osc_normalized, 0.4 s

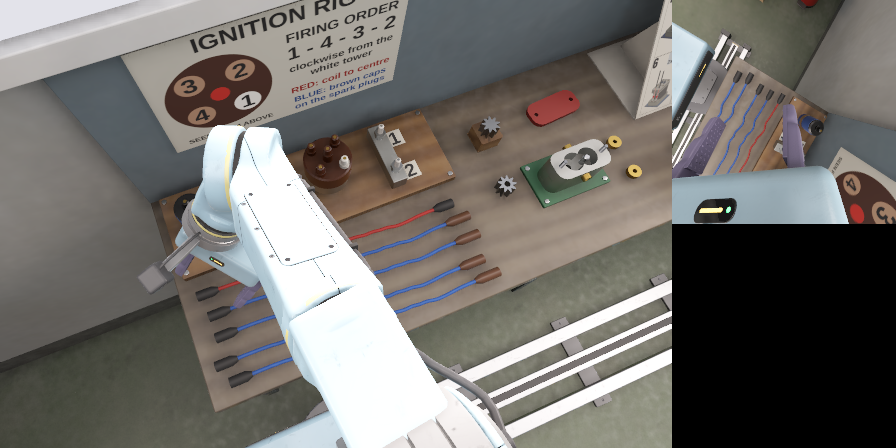R 408 143 332, -10 56 -82, 71 61 34, 72. Base. Camera 190 44 939, 31 -15 -94, -38 -92 2

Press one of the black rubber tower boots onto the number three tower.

[0.072, -0.038, -0.014, 0.117, 0.331, -0.541, -1.00, 0.000, 0.000, 0.000]
